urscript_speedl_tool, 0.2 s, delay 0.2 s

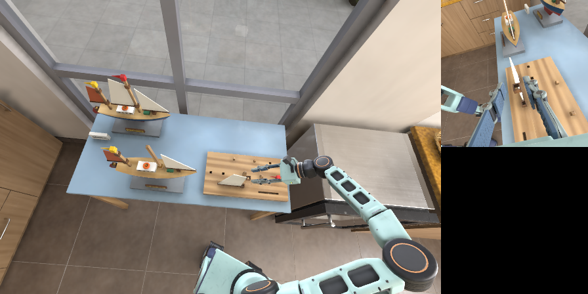R 237 861 261, -77 64 5, 7 0 100, 40. Base. Camera 1076, 8 91 42, 100 -8 0

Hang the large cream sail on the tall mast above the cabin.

speedl(in_tool([-0.030, -0.001, 0.063, 0.00, 0.00, 0.00]), a=5)
rq_move(182)
set_base([0.000, 0.000, 0.00])
